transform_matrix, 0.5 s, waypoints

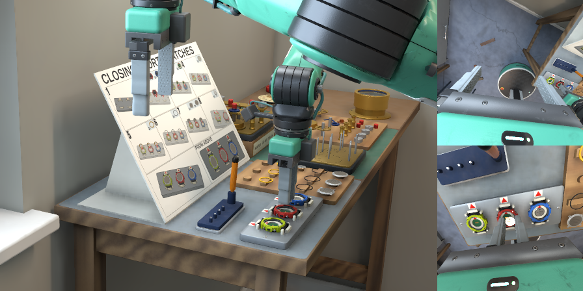R 466 -128 52, 0 0 -100, -22 -98 0, 19. L 629 218 308, 0 0 -100, 0 -100 0, 110. Base. Camera 373 1141 545, 17 -94 -30, -98 -19 4
right matrix: 0.975 -0.220 0.001 0.466 -0.220 -0.975 -0.004 -0.128 0.001 0.003 -1.000 0.052; gripper: 0.019
left matrix: 1.000 0.000 -0.002 0.629 0.000 -1.000 0.000 0.218 -0.002 0.000 -1.000 0.308; gripper: 0.110
base: 0.000 0.000 0.000

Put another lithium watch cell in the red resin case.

right matrix: 0.976 -0.219 0.003 0.466 -0.219 -0.976 0.002 -0.122 0.002 -0.002 -1.000 0.047; gripper: 0.017
left matrix: 1.000 0.000 0.000 0.629 0.000 -1.000 0.001 0.217 0.000 -0.001 -1.000 0.309
